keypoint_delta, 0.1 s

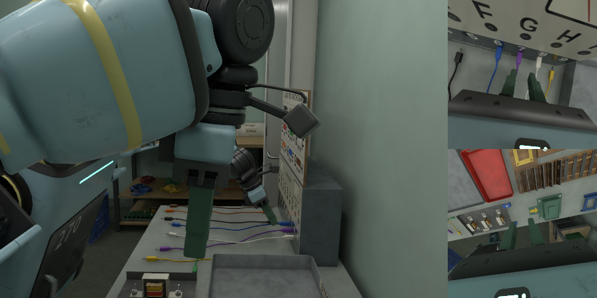R -26 155 319, -12 99 1, -4 1 -100, 25. L 154 416 983, 51 86 -2, -2 -1 -100, 25. Base. Camera 508, 0 19 98, 100 0 0

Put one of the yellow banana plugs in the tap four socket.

R500499500501500500501500500 L502505445499500499498500499 B500500500
